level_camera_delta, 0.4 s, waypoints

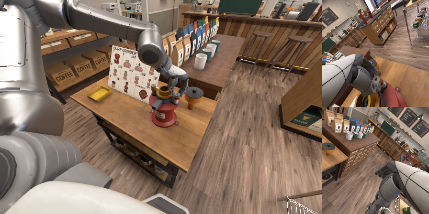R 500 102 76, 0 100 0, 42 0 91, 104, tips 9 -10 133, 25 112 135, 7 113 135, -11 113 131. L 71 335 412, -1 100 0, -88 -1 -47, 17, tips 16 -35 134, 25 -69 135, 7 -68 135, -11 -44 69. Base. Head 25 45. Camera 546, 0 71 70, 100 0 0

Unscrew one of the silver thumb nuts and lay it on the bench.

R500500500500500500500 L501500499500448500484t503472489i498514496m499514493r500499495 B500500500
